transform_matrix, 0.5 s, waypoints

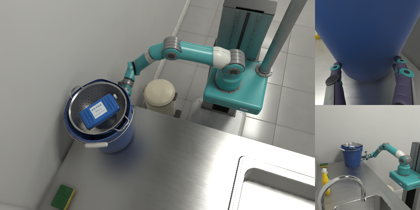R 400 -476 976, 98 0 -17, 0 -100 0, 106, tips 0 -64 122, 10 62 123, -10 62 123. Camera 837 -16 2074, -41 -22 -88, -34 94 -8
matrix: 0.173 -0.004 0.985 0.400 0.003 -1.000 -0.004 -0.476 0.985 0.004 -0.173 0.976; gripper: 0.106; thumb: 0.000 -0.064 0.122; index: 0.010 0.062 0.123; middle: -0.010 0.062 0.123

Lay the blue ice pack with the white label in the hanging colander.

matrix: 0.173 -0.004 0.985 0.331 0.004 -1.000 -0.005 -0.469 0.985 0.005 -0.173 0.993; thumb: 0.000 -0.064 0.123
